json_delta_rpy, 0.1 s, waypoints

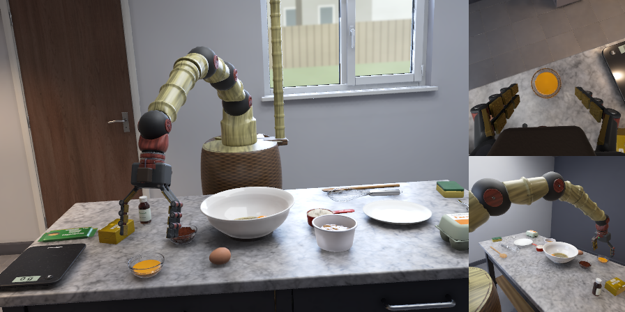R 898 -258 993, 36 -10 -93, -29 -96 -1, 121. Camera 1870 -33 1401, -98 0 -22, 2 100 -6

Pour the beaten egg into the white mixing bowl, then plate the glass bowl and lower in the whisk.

{"arm": {"position": {"x": 5.5, "y": -1.3, "z": -13.7}, "rotation": {"roll": -0.1, "pitch": 0.0, "yaw": 0.0}, "grip": 0.83}}
